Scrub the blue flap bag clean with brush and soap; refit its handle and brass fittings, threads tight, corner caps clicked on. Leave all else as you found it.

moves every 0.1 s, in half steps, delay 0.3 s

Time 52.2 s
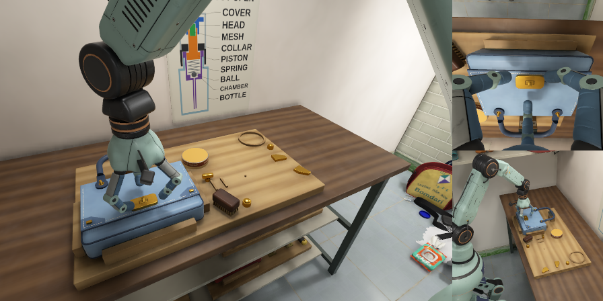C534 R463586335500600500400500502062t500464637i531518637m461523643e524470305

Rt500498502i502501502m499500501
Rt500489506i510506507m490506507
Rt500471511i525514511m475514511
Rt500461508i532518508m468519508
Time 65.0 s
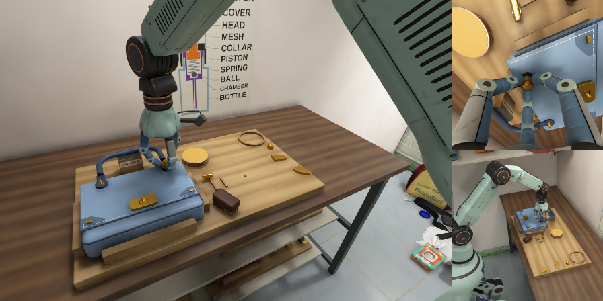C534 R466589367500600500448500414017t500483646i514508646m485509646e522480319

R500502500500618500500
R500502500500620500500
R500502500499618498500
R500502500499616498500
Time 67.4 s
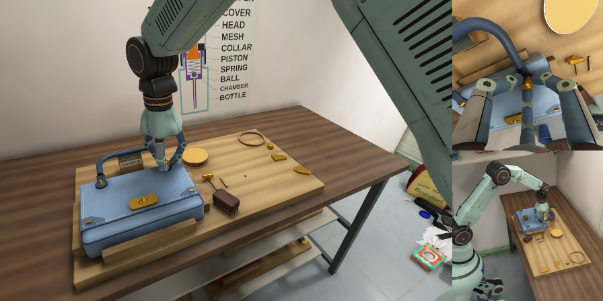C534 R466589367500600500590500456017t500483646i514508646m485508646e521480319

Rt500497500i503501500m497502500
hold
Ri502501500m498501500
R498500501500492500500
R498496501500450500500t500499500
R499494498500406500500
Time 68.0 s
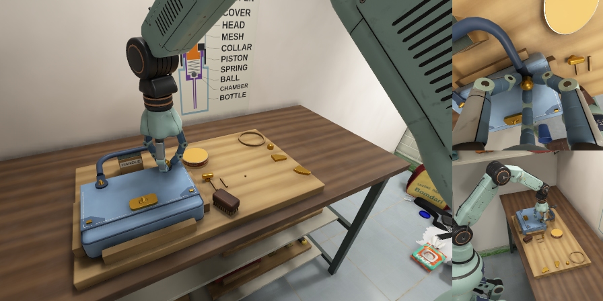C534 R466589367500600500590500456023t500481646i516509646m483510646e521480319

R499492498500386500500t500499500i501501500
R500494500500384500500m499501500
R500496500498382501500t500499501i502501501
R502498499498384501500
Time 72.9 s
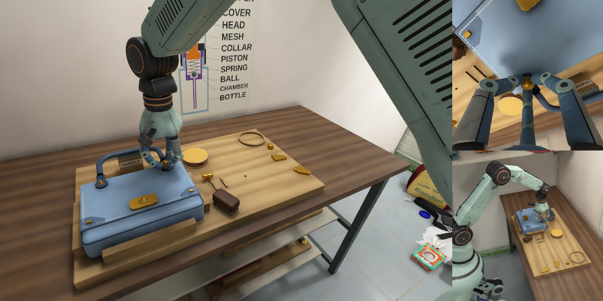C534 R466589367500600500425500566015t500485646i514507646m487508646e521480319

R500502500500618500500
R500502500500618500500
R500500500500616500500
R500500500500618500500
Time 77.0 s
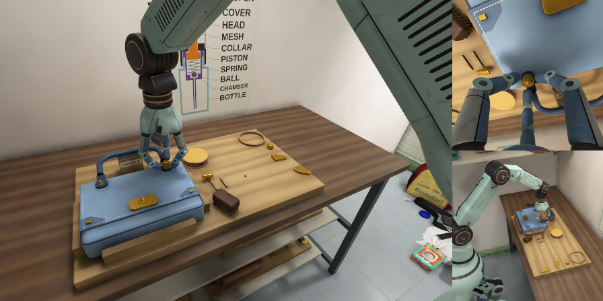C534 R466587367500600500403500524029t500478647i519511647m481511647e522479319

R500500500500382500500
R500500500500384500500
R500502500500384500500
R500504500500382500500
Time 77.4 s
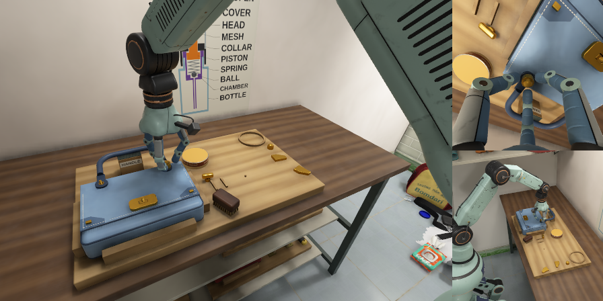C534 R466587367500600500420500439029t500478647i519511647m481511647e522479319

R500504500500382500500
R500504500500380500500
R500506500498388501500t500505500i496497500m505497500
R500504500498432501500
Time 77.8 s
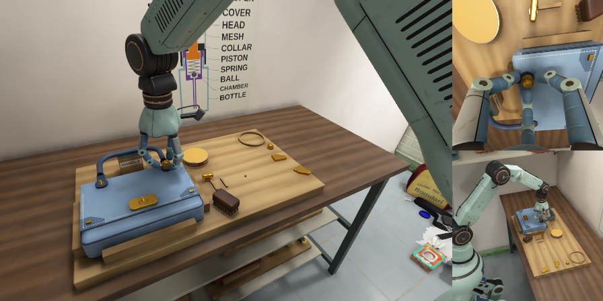C534 R466588367500600500495500400029t500478647i519511647m481511647e522480319

R500500500501478502500t500505500i496497500m505497500
Rt500505500i495498500m505497500
R500500500500500500500t500501500i495498500m501500499
Ri495498500
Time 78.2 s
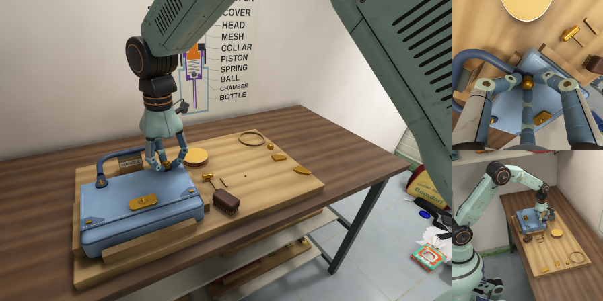C534 R466589367500600499556499417021t500482647i516509647m484509647e521480319

Rt500507497i493496496m509495495
Rt500512495i487492492m516491492
R500500500500508500500t500513494i486492491m518490491
R500500500500548500500m516491491
R500500500500592500500
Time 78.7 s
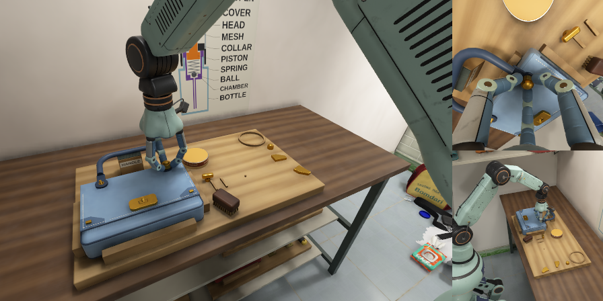C534 R466589367500600500556500417018t500483647i514508648m485509647e522480319

R500500500502614499500t500512494i485491491m516491491
R500502500502616499500t500514493i483490489m518490490
R500502500500616500500t500515492i481489487m520488488
R502500499500618500500t500516492i480489487
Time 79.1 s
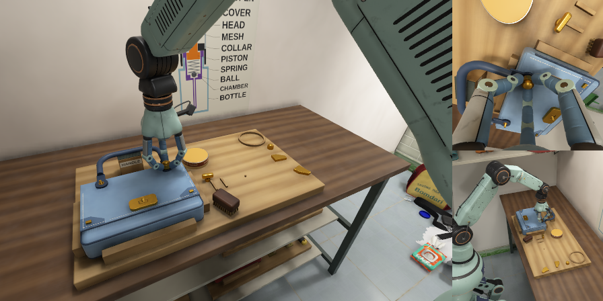C534 R466589367500600500524500403016t500484647i514508647m486508647e522480319

R502500499500618500500
R500500500500616500500m521489488
R500500500500618500500
R500500500499618498500
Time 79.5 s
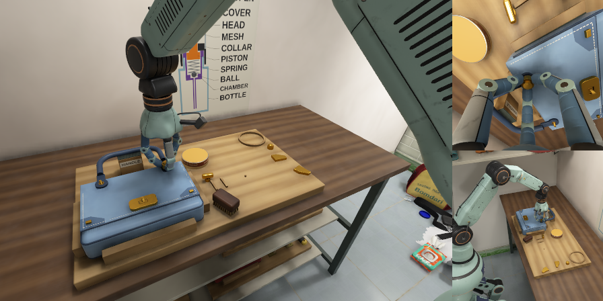C534 R466589367500600500440500420015t500484646i514507646m486507646e522480319

R500500500499618498500
R500502500500616500500
R500500500500616500500
R500500500500616500500
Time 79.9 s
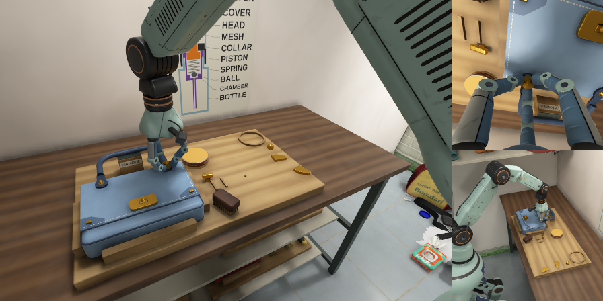C534 R466589367500600500400500495015t500484646i514507646m487507647e521480319

R500502500500618500500
R499502498500618500500
R500500500500620500500
R500500500500616500500
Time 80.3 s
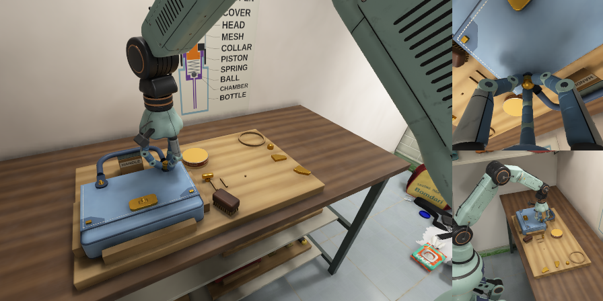C534 R466589367500600500432500573015t500484646i514507646m487507647e522480319

R500502500500618500500
R498502501500616500500
R498502501499618498500
R498500501499618498500
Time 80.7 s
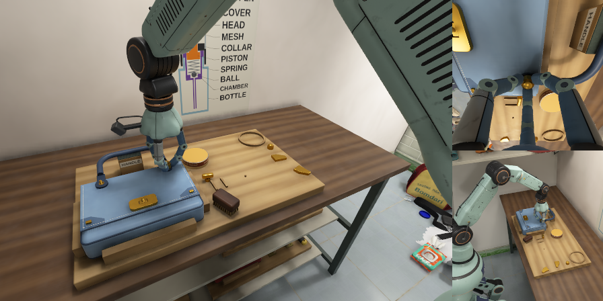C534 R467589367500600500514500599015t500484646i514507646m487507647e522480319

R498502501502618499500
R500502500502618499500
R500500500500616500500
R500502500500612500500
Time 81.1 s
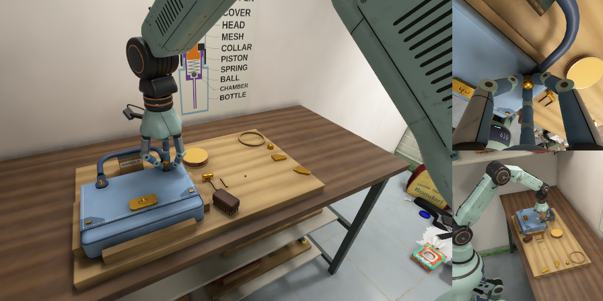C534 R466589367500600499585500553015t500484646i514507646m487507647e521480319

R500502500502570499500
R500500500502526499500
R500502500500504500500
Rt500514493i481490489m517490490
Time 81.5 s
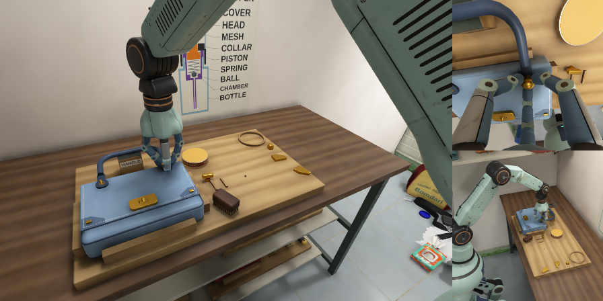C534 R466589367500600500596500471015t500484646i514507646m487507647e521480319

Rt500509496i487494493m511493494
Rt500503499i496498498m504498498
Rt500499500i501500500m499501500
Rt500497500i503501500m498501500
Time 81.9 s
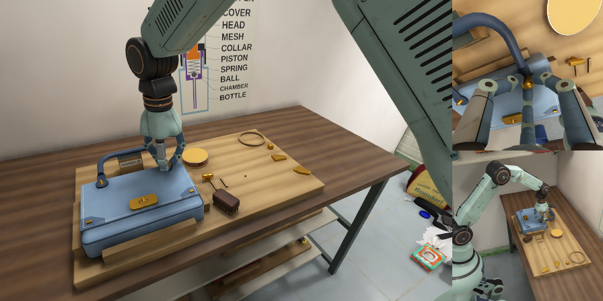C534 R466589367500600500592500460015t500484646i514507646m487508647e521480319

Rt500495500i504502500m496502500
Rt500495500i504503500m495503500
Rt500497500
Ri501502500
R500498500500492500500m499500500
R500496500500452500500
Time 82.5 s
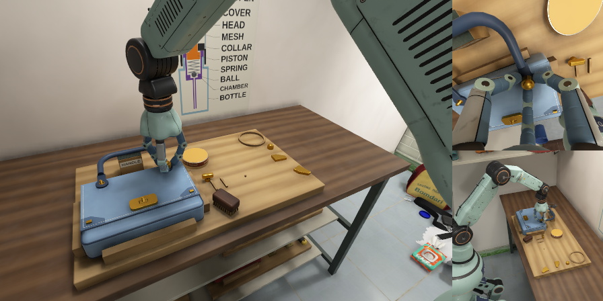C534 R466590367500600500592500460025t500479647i518509647m483510647e521480319

R500494500500408500500
R500492500500386500500
R501492502498384501500
R501494502498382501500
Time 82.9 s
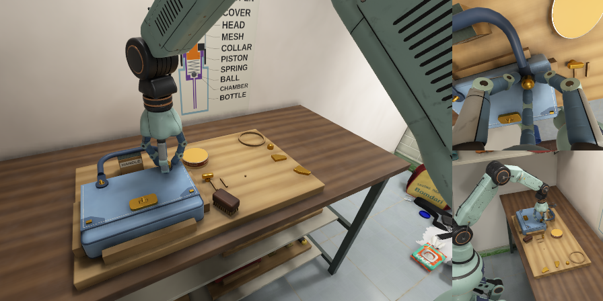C534 R466589367500600500597500475028t500478647i519511647m481511647e521480319

R500498500500380500500
R500500500500384500500
R500500500500382500500
R500500500500384500500
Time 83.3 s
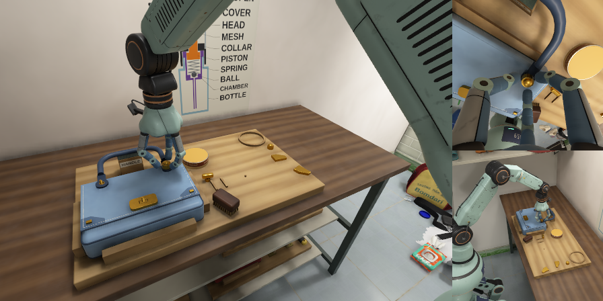C534 R466588367500600500582500558028t500478647i519511647m481511647e522479319

R500500500498384501500
R500500500498382501500
R500500500500384500500
R500500500500382500500
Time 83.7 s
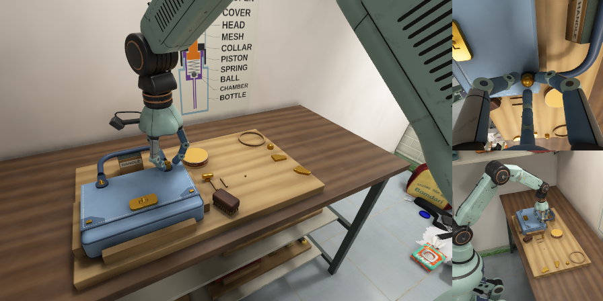C534 R466587367500600501508499600028t500478647i519511647m481511647e522479319

R500500500500382500500
R500500500500382500500
R500500500500384500500
R500500500500382500500
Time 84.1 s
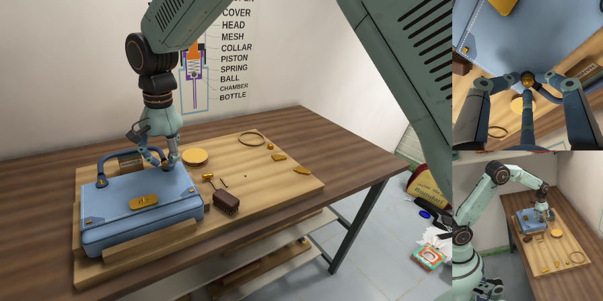C534 R466587367500600500428500569028t500478647i519511647m481511647e522479319

R500500500500380500500
R500502500500380500500
R500504500500384500500
R500506500500382500500
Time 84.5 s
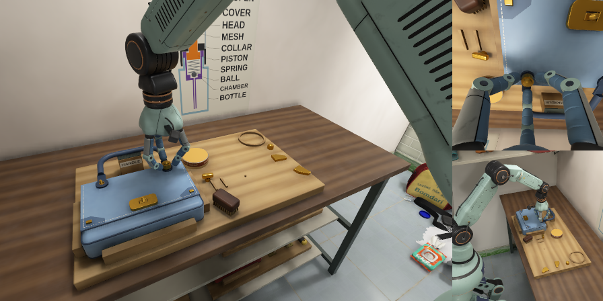C534 R466587367500600500401500489028t500478647i519511647m481511647e522479319

R500506500500388500500t500505500i496497500m505497500
R500504500500430500500
R500502500500476500500t500505500i496497500m505497500
Rt500505500i495497500m505497500
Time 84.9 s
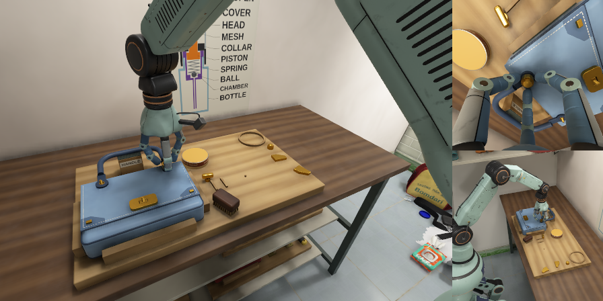C534 R466588367500600500446500416028t500478647i519511647m481511647e522480319

Rt500501500i495498500m501500499
Rt500501499i498500499m503499498
Rt500507496i491495495m510494494
R500500500t500513494i486492491m517490491
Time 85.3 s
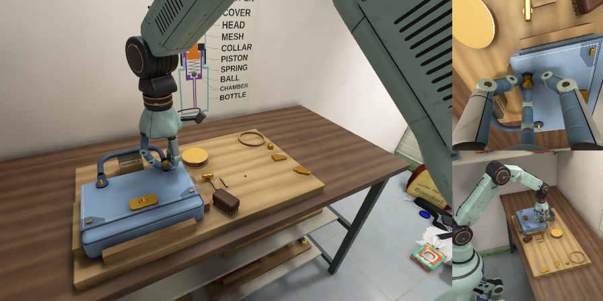C534 R466589367500600500475500403019t500483647i515508647m485509648e522480319

R500500500500508500500
R500500500500548500500
R500502500500592500500
R502504499500614500500t500512494i485492491
R502504499500618500500t500514493i483491490m517490490
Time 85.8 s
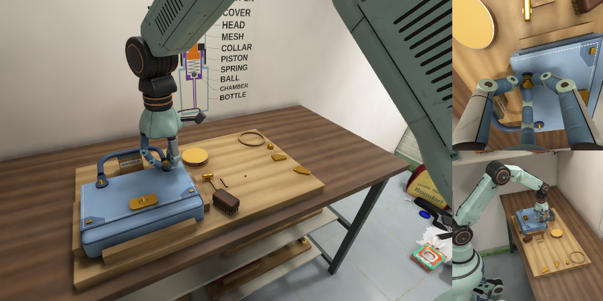C534 R466589367500600500472500404016t500484646i514508646m486508646e522480319

R502504499500620500500t500515492i482490489m519489488
R502504499499618498500t500516492i481489488m520488487
R500504500499620498500
R500504500500620500500
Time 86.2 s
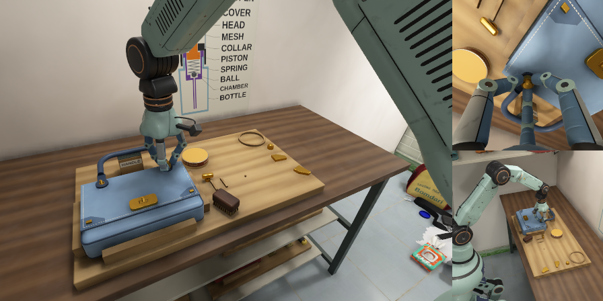C534 R466589367500600500413500451015t500484646i514508646m486508646e522480319

R500504497500618500500
R500504497500618500500
R500504500500620500500
R500502500500618500500
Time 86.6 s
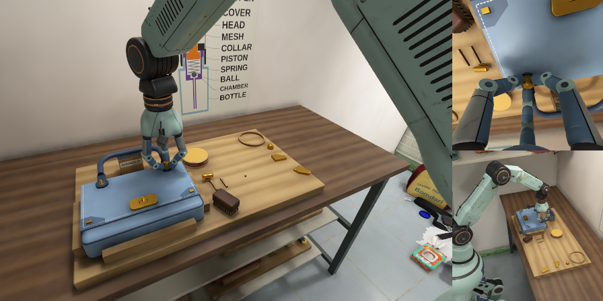C534 R466589367500600500407500537015t500485646i514507646m487507646e521480319

R500504500499620498500
R500504500499618498500
R500502500500618500500
R500502500502618499500
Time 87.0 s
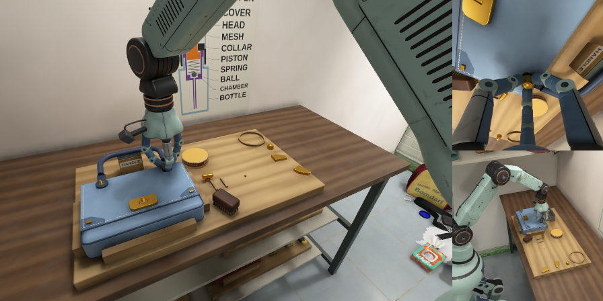C534 R467589367500600500469500595015t500485646i514507646m487507646e522480319

R498504501502618499500i479490488m518488489
R498504501500618500500
R500502500500618500500
R500502500500612500500
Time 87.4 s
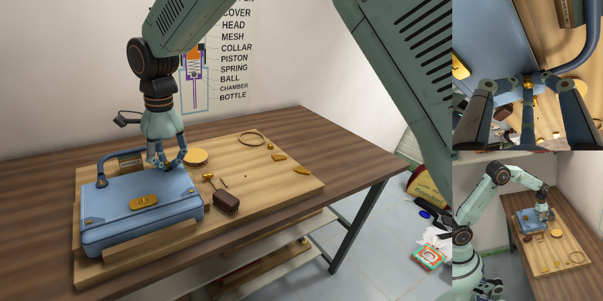C534 R467589367500600500554500584015t500485646i515506646m488508646e521480319

R500500500502568499500
R500498500500530500500
R500498500500536500500t500513493i481493489m515489491
R501498502500562500500t500515493i479492488m516488490
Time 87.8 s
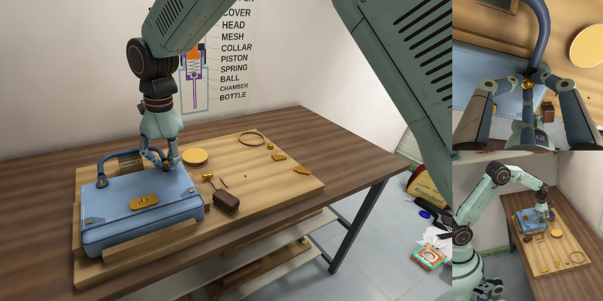C534 R466589367500600500599500513015t500485646i515507646m487508646e521480319

R501498502500576500500t500516492i477492487m516486489
R501500502500574500500m515484489
R500500500500548500500t500513493i480498490m512484490
Rt500515492i478499489m513480489
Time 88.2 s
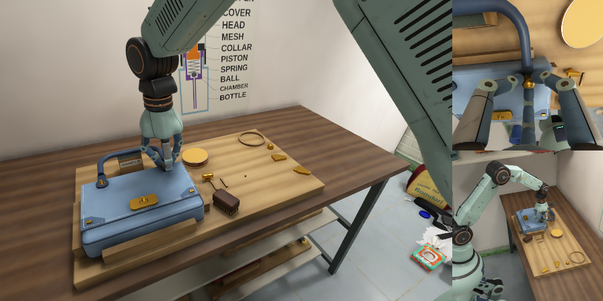C534 R466589367500600500598500479015t500484646i516505646m489510646e522480319

R500498500i476500488m513478488
Ri476501488
Rt501515492m512477488
Rt501515492i475502488m512476487
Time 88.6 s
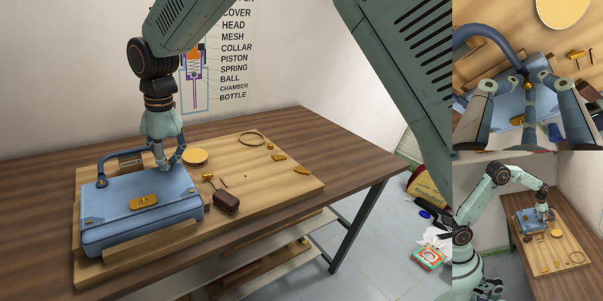C534 R466589367500600500584500446014t500485646i515502645m490512646e522480319

hold
Rt501515492i475503488m511475487
hold
Rt501515492i475504488m512474487
hold
R500498500
Rt501508496i487501495m508487494
Rt500501500i500499500m501500500
Rt500498500i502501500m498501500
R500498500t500496500i503503500m496501500
Rt500493500i504506500m493501500
Ri505508500m492500499
Ri503506501m495499500
